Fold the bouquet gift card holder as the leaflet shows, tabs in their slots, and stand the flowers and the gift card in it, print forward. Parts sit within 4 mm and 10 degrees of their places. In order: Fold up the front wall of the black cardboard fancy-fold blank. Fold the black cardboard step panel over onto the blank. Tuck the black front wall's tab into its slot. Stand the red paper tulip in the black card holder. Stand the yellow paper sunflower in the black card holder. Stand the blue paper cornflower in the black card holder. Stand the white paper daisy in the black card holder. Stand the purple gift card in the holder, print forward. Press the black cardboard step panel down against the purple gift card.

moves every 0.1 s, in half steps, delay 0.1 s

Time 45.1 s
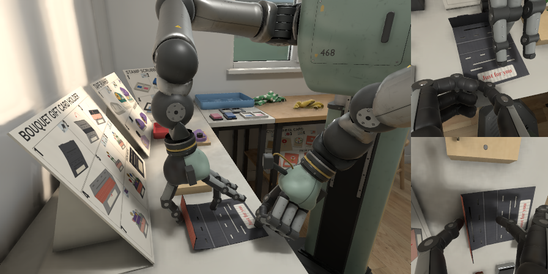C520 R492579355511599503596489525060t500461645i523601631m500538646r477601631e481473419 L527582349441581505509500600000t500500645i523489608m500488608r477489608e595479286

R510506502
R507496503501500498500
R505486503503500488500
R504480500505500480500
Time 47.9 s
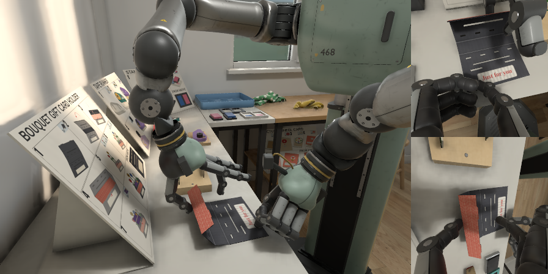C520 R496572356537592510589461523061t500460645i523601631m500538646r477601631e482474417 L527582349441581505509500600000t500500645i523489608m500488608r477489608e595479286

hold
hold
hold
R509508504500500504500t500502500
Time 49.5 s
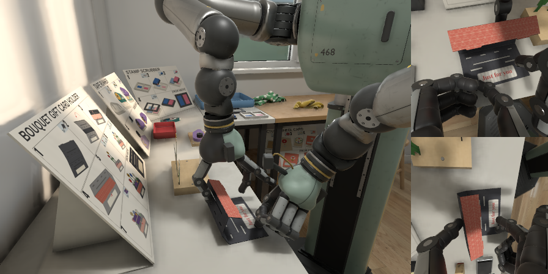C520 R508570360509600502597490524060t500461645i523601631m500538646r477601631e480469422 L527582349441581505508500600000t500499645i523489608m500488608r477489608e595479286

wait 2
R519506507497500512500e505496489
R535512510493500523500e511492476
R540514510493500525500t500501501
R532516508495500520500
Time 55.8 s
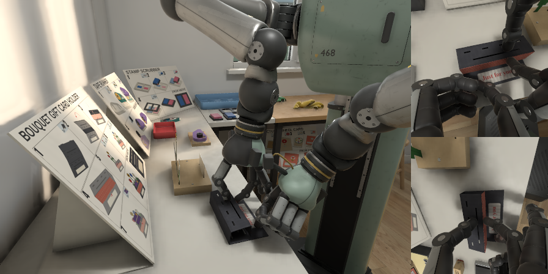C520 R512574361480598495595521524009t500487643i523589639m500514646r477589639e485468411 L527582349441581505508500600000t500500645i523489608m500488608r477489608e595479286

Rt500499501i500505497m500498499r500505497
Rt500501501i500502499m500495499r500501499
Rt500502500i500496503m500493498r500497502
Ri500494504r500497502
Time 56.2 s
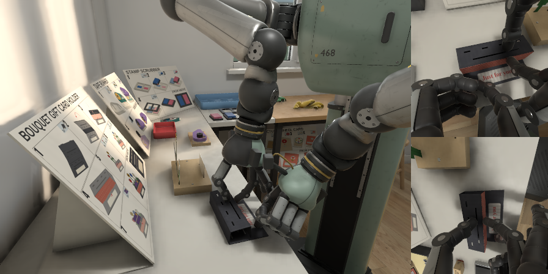C520 R512574361480598495595521524008t500487643i523594636m500513645r477594636e485468411 L527582349441581505508500600000t500500645i523489608m500488608r477489608e595479286

Rt500501500i500494504m500496499r500496503
Rt500500501i500497502m500498500r500497502
Ri500501499m500499500r500499500
Rt500499500i500504497m500500501r500502498
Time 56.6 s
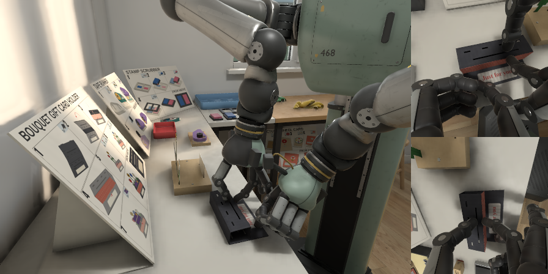C520 R512574361480598495595520524007t500487644i523588640m500512646r477589639e485468411 L527582349441581505508500600000t500500645i523489608m500488608r477489608e595479286

Rt500499500i500506496m500499500r500505496
Ri500506496m500499500r500506496 Lt500504503
R498502499499500502500t500499501i500505496r500505496
R498502499498500504500i500504497r500505497
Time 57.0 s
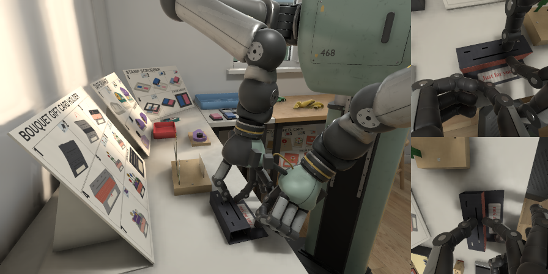C520 R512574361480598495595521524008t500487644i523594636m500512646r477594636e485468411 L527582349441581505508500600000t500500645i523489608m500488608r477489608e595479286

R498500499498500504500i500504497m500499500r500504497
Rm500501500
Ri500502498r500502498
Ri500502499
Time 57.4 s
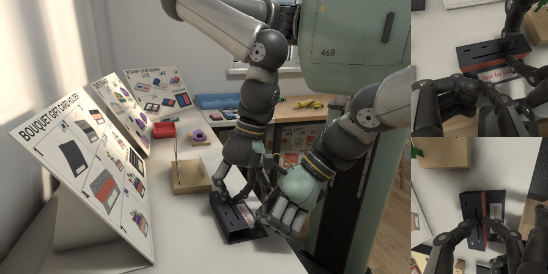C520 R512574361478597494594523524008t500487644i523598633m500512646r477596635e485468411 L527582349441581505508500600000t500500645i523489608m500488608r477489608e595479286

hold
hold
Rm500499500
Ri500501499
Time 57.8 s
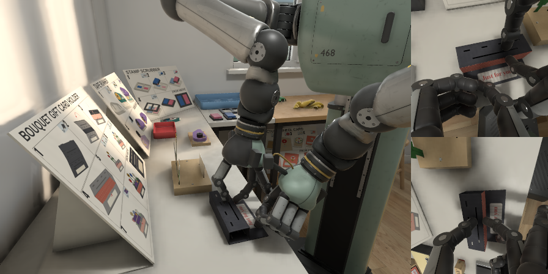C520 R512574361478597494594523524008t500487644i523600631m500513646r477597634e485468411 L527582349441581505508500600000t500500645i523489608m500488608r477489608e595479286

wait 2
R500502500
R499504502
Rr500504496
hold
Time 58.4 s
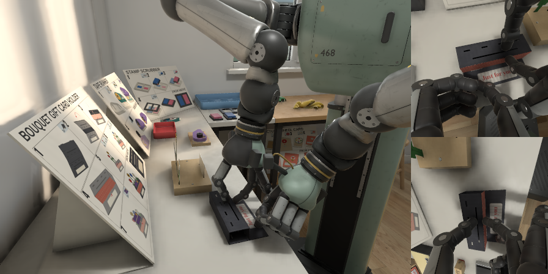C520 R511575361478597494594523524008t500487644i523599632m500513646r477597634e485469411 L527582349441581505508500600000t500500645i523489608m500488608r477489608e595479286

R500504500
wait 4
Lt500505502
hold
hold
R501496503
R502486501r500503498 L501508498
R502474501t500498500i500503497m500501500r500504497e504476500 L501494498t500504503e496490505
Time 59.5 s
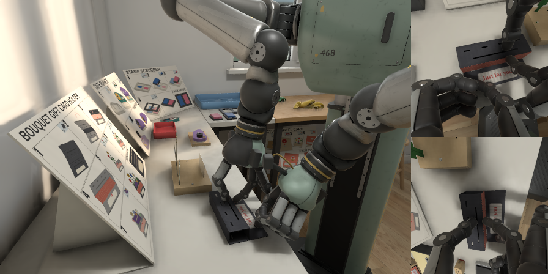C520 R512574361478597494594523524008t500487645i523599632m500512646r477597634e485468411 L527582348441581505508500600000t500500644i523489608m500488608r477489608e595479286

R499464502t500495500m500504500e508456502 L501478498e500476504
R485450499t500494500i500504496m500506500r500504496e508442511 L503458495500502500500t500501501e514464498
R469442501r500503497e499448530 L506444487500506500500t500497499e527454489
R446450517503504488500r500503497e476472570 L502446472500506500500e539456483
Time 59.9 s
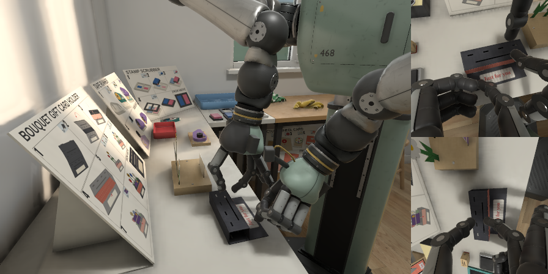C520 R508564360478597494594523524018t500482645i523599632m500517646r477600632e486457414 L527575346442581506510500599000t500503647i523489608m500488608r477489608e597472285

R424464535506506474500t500498500r500504496e461492601 L496454456t500497498e547464485
R408472545506508468500 L490460447e552468483
R410476550506506468500 L489464444e552474484
R418478557508506468500 L491464440e544476490
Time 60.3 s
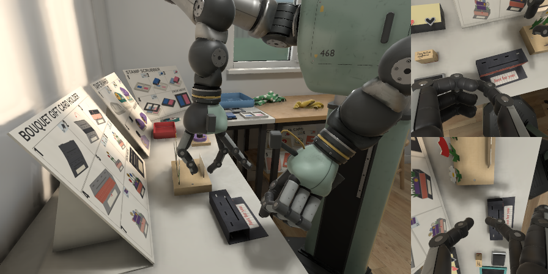C520 R491557369499600499598501520021t500480645i523600632m500518646r477600632e479456436 L526566335442581507512500599000t500500645i523489608m500488608r477489608e608464282

R431484562506506472500 L492464441
R451488567503504484500 L491462440
R467494575 L491464443
R480498581 L496478465
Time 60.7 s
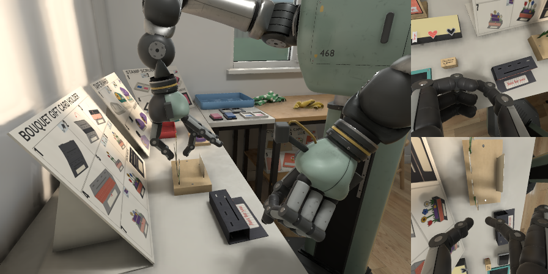C520 R479554384513599502598487517021t500480645i523600632m500518646r477600632e477457452 L523558323442581507512500599000t500500645i523489608m500488608r477489608e618460280

R486500577
R494500550
R500500520
hold
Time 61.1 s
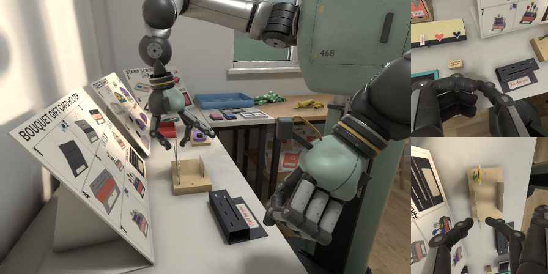C520 R477555395513599502598487517021t500480645i523600632m500518646r477600632e477458462 L523557321442581507512500599000t500500645i523489608m500488608r477489608e619459280

hold
hold
hold
hold
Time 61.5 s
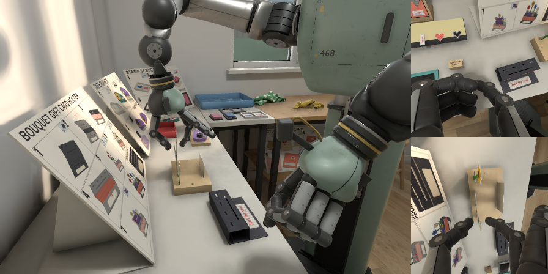C520 R477555395513599502598487517021t500480645i523600632m500518646r477600632e477458462 L523557321442581507512500599000t500500645i523489608m500488608r477489608e619459280

hold
hold
R503510499
R503520499
R504524502502502501500e497504488
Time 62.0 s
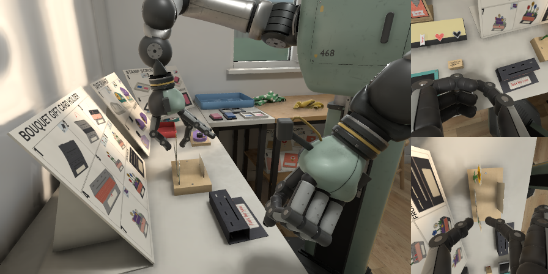C520 R477556395513599502598487517021t500480645i523600632m500518646r477600632e477459461 L523557321442581507512500599000t500500645i523489608m500488608r477489608e619459280

R504524502t500501500i500503497m500499500r500503497
R504522500t500505500m500496500
R504522500
Rm500496500r500503497
